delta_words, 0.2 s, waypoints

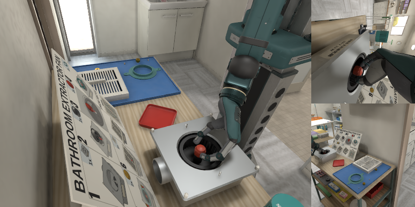R 144 412 324, -70 70 -17, 30 8 -95, 33, tips 15 22 124, 21 71 126, 4 70 125. Base. Camera 496, 3 64 77, 100 -5 0

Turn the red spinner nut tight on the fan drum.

R left 1 away 1 ccw 2 tipleft 3 close 1t500500500i500500500m500499500 B500500500
